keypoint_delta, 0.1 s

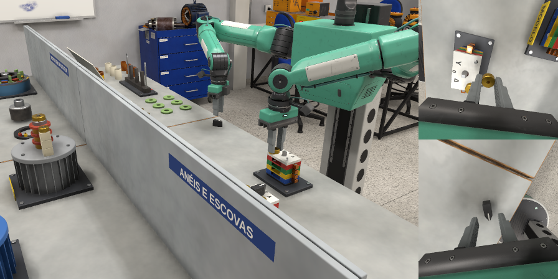R 41 554 1552, 0 100 0, 45 0 89, 38. L 199 486 1046, -1 100 -1, -82 -2 -57, 24. Base. Camera 622, 0 40 91, 100 -1 0

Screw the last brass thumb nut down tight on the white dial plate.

R500500500 L531498499516500500489499501 B500500500
